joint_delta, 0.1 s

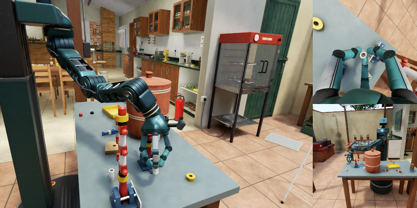R joints 67 59 46 24 -77 100, 342 -615 103, -12 -40 -91, -99 -6 16, 17, tips 0 -17 153, 13 8 151, -16 9 153. Torso joints 553. Base. Camera 127 -1066 456, 40 87 -30, 91 -41 4

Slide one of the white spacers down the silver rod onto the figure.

R500524465496528519499t500502499i502501500m502499499 B500500500
